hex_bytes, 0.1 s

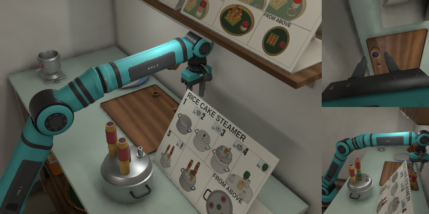R 126 804 1179, 0 100 0, -81 0 -59, 50. Camera 968, -1 59 81, 100 1 0

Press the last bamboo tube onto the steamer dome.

8008008008008008008C4
